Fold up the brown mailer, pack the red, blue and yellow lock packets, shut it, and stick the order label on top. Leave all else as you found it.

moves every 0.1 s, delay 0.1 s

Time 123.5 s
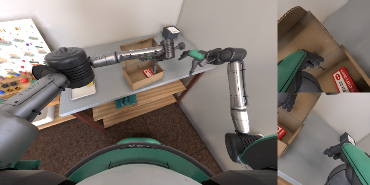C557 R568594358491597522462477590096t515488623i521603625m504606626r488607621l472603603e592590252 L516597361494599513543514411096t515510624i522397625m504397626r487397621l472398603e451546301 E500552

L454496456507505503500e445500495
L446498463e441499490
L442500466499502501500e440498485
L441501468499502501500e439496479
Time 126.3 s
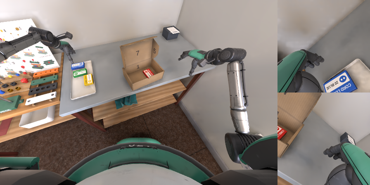C557 R568594358491597522462477590096t515488623i521603625m504606626r488607621l472603603e592590252 L384602389500600500530500405096t515509624i521397625m504397626r487396621l472397603e396539283 E500552

L501508500t500496501i500502501m500502500r500503500l500501500
L502516500500499500500t500490501i500507501m500508500r500509500l500505503
L502520499t500487500i500511500m500511500r500512500l500506503
L502519499500499500500t500489500i500510500m500511500r500512500l500505503
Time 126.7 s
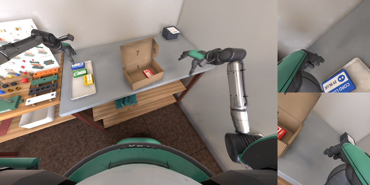C557 R568594358491597522462477590096t515488623i521603625m504606626r488607621l472603603e592590252 L384606389500600500530500405091t515506625i521400626m504400626r487400622l472399604e396540283 E500552

L501519499t500491499i500509499m500511500r500510500l501506503
L501517500500499500500t500495500i500503500m500505500r500505500l501508503
L502515500t500496500i500504500m500505500r500504500l500509502
L501512499i500501500m500501500l500504501
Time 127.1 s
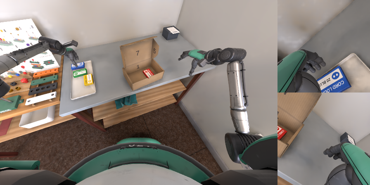C557 R568594358491597522462477590096t515488623i521603625m504606626r488607621l472603603e592590252 L385613389500600500532500405065t515493624i521412626m504413626r487413621l473407608e398544284 E500552

L501509498t500494500i500503500l500502500
L501505497t500499500i500503500m500501500
L501502496t500497500i500501500m500502500
L501501495t500502500i500501500m500501500
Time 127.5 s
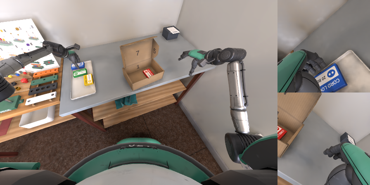C557 R568594358491597522462477590096t515488623i521603625m504606626r488607621l472603603e592590252 L385617388500600500532500405059t515489625i521414626m504414626r487415621l473412609e399545284 E500552

L501502496t500502500
L501503496e497497499
L501504497
L500506497
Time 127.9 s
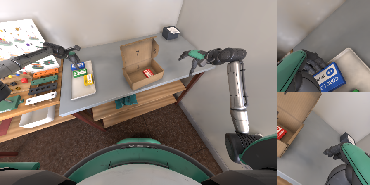C557 R568594358491597522462477590096t515488623i521603625m504606626r488607621l472603603e592590252 L385618387500600501532501405060t515490625i521414626m504415626r487415621l473413609e397545283 E500552

L500506498i500502500
Li500503500
hold
hold
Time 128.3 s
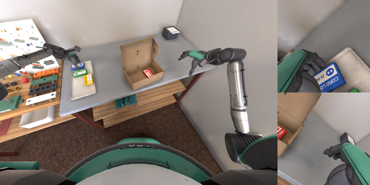C557 R568594358491597522462477590096t515488623i521603625m504606626r488607621l472603603e592590253 L385618387500600502532502405061t515491625i521414625m504415626r487415621l473413609e397544283 E500552

L500502498i500501500r500502500l500502500
L500499498t500495500i500503500m500502500
L500499497t501490499i500506500m500503499
L501498497t501488499i500506500m500504499
L501500497t500502500i500501500m500501500
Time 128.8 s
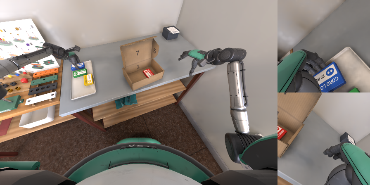C557 R568594358491597522462477590096t515488623i521603625m504606626r488607621l472603603e592590252 L386618386500600500532500405055t515487624i521417625m504417625r487417622l473415609e396544282 E500552

L501501499t500505500
L500502500t500506500
L500502500
Lt500501500
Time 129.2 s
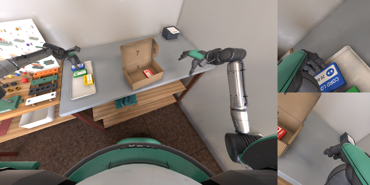C557 R568594358491597522462477590096t515488623i521603625m504606626r488607621l472603603e592590252 L386619385500600500532500405056t515488624i521418625m504417625r487417622l473415609e396544282 E500552

hold
hold
L501500500t500494500i500506500m500506500r500506500l500506500
Lt500488500i500511500m500511500r500511500l500512500
Lt500488500i500512500m500512500r500512500l500512500
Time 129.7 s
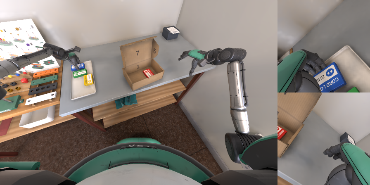C557 R568594358491597522462477590096t515488623i521603625m504606626r488607621l472603603e592590252 L386619385500600500532500405053t515488624i521420625m504420626r487420622l473418609e396544282 E500552

Lt500496500i500499500m500499500r501500500l500502500
Lt500490499i500500499m500498499r500501500
Lt500485498i500501499
Lm500501499r500501500
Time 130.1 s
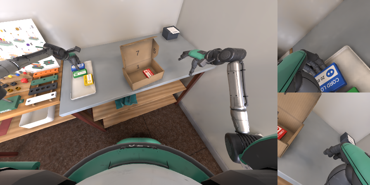C557 R568594358491597522462477590096t515488623i521603625m504606626r488607621l472603603e592590252 L386619385500600500532500405051t516487625i521421625m504421626r487422622l473423609e396544282 E500552

Lt499487498i500507499m500504499l500502500
Lm500505499r501502499
hold
Lt499488499
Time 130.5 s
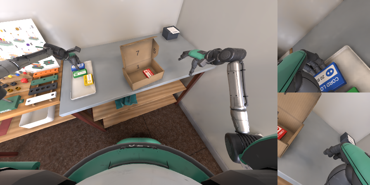C557 R568594358491597522462477590096t515488623i521603625m504606626r488607621l472603603e592590252 L386619385500600500532500405050t516486624i521421625m504421625r487421622l473425609e396544282 E500552

L500493499
L500482499
L500470499
L501461499
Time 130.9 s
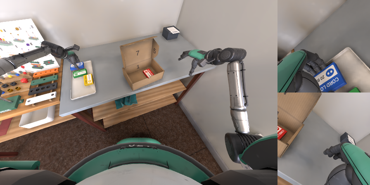C557 R568594358491597522462477590096t515488623i521603625m504606626r488607621l472603603e592590252 L386615385500600500532500405050t515486624i521421625m504421625r488421622l473425609e395543281 E500552

L512460491501500501500
L528465479502500501500
L542476468504500501500e477485473
L549487462504499501500
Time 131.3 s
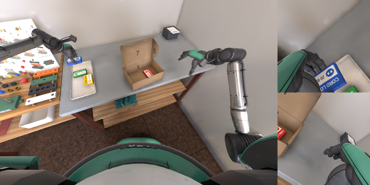C557 R568594358491597522462477590096t515488623i521603625m504606626r488607621l472603603e592590252 L394600380499600503532503405050t515486624i521421625m504421625r488421622l473425609e388537274 E500552

L552495460504499501500
L554498460504500502500
L554499460505500502500
L554498459505500501500
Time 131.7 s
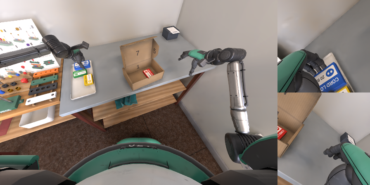C557 R568594358491597522462477590096t515488623i521603625m504606626r488607621l472603603e592590252 L415597364496599510532511406050t515486624i521421625m504421625r488421622l473425609e382535265 E500552

L554498459504500501500
L554497460504500501500e504502507
L555498460504500501500e508503514
L554498460504500501500e512507519
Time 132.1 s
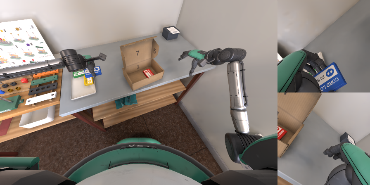C557 R568594358491597522462477590096t515488623i521603625m504606626r488607621l472603603e592590252 L439596346494598518533519407050t515486624i521421625m504421625r488421622l473425609e382536266 E500552

L555499460504500502500e518511527
L556499461505500502500e526513534
L559498471504499501500e538516542
L562499485502498501500e551517547
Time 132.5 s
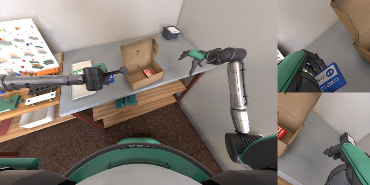C557 R568594358491597522462477590096t515488623i521603625m504606626r488607621l472603603e592590252 L459595333492597524532525409050t515486624i521421625m504421625r488421622l473425609e388539274 E500552

L563500503500497500500e559515546
L561500520498496499500e561511539
L558501530497496499500e561508531
L556501534497496499500e560506524
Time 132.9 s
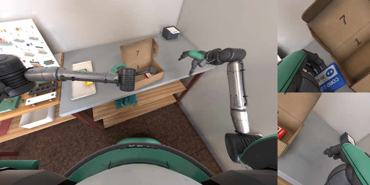C557 R568594358491597522462477590096t515488623i521603625m504606626r488607621l472603603e592590252 L484595336490597523537525411050t515486624i521421625m504421625r488421621l473425609e411546292 E500552

L551504535497496498500e556505517
L542510536495496497500e548505511
L524519532492496496500
L500530526489496494500
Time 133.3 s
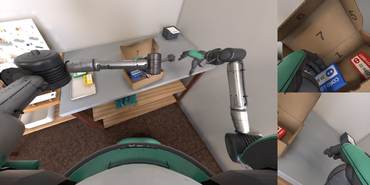C557 R568594358491597522462477590096t515488623i521603625m504606626r488607621l472603603e592590252 L504599352492599514544516412050t515486624i521421625m504421625r488421621l473425609e437548301 E500552

L485534520489497493500
L482532514491498494500
L488526508494499496500
L495521504
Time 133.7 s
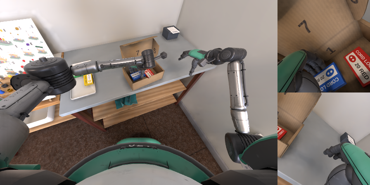C557 R568594358491597522462477590096t515488623i521603625m504606626r488607621l472603603e592590252 L500611357499600501548501412050t515486624i521421625m504421625r488421621l473425609e436553299 E500552

L499519501e502505498
L500518500e504504499
L500514500
hold
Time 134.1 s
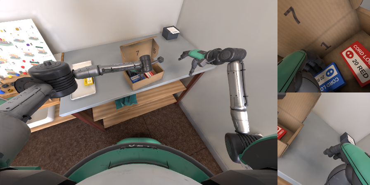C557 R568594358491597522462477590096t515488623i521603625m504606626r488607621l472603603e592590252 L499620358500600500548500412050t515486624i521421625m504421625r488421621l473425609e436556298 E500552

hold
Li499506500m501503500r499501500
hold
L499501500t500493500i500503500m500502500r500501500
Lt501500500i501500500m499500500r501500500
Lt500501500i501499500m499499500r501499500l500499500
Lt500501500i500498500m500498500r500498500l500498500
Lt500502500i500498500m500498500r500497500l500497500
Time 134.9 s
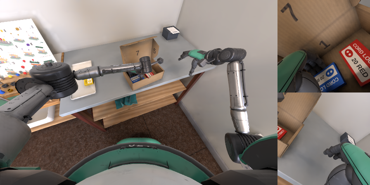C557 R568594358491597522462477590096t515488623i521603625m504606626r488607621l472603603e592590252 L499620358500600500548500412053t515488625i521420625m504420626r488421622l473425609e436556298 E500552

L500500500t500502500i500497500m500497500r500497500l500496500
Lt500508500i500492500m500492500r500491500l500488500
Lt500512500i500487500m500487500r500487500l500482498
Lt500516500i500486501m500483500r500483500l500481495
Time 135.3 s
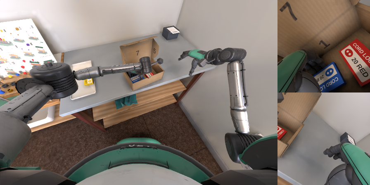C557 R568594358491597522462477590096t515488623i521603625m504606626r488607621l472603603e592590252 L499620358500600500548500412059t515491625i521416625m504416626r488416622l472419609e436556298 E500552

Lt500515499i500487500m500484500r500487500l500486494
Lr500490500
Li500494499r500494500l500496498
hold
